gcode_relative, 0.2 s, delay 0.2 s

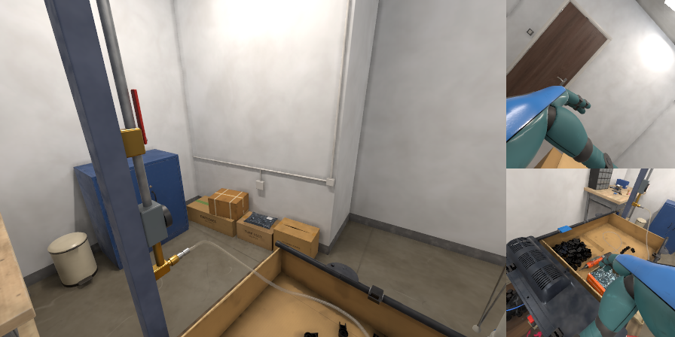R 461 -519 194, 46 -5 -89, -47 -86 -20, 96, tips 15 -36 106, 21 130 107, 5 131 108. L 618 255 395, 95 -30 -3, -30 -95 -8, 96, tips 15 12 123, 21 -106 124, 4 -106 125. Base. Camera 372 -1213 552, -94 10 -33, 12 99 -3

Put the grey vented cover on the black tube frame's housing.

M2
